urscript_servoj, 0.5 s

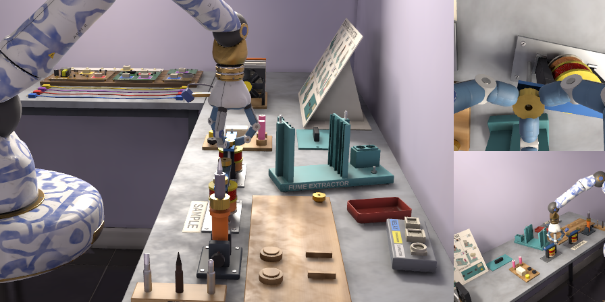R joints -18 40 37 92 -27 58 -13, 426 340 90, -1 -1 -100, 25 97 -1, 21, tips 0 -19 132, 16 9 132, -16 9 132. Torso joints 508. Camera 607 -996 525, -13 94 -31, 99 14 0
servoj([-0.3066, 0.6927, 0.6384, 1.6043, -0.4628, 1.0134, -0.2294])
rq_move(217)
set_thumb([0.000, -0.019, 0.132])
set_index([0.016, 0.009, 0.132])
set_middle([-0.016, 0.009, 0.132])
set_torso([0.508])

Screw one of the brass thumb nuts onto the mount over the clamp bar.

servoj([-0.4982, 0.6271, 0.3519, 1.6089, -0.2465, 0.9604, 0.7930])
rq_move(244)
set_thumb([0.000, -0.013, 0.128])
set_index([0.007, 0.004, 0.127])
set_middle([-0.006, 0.004, 0.126])
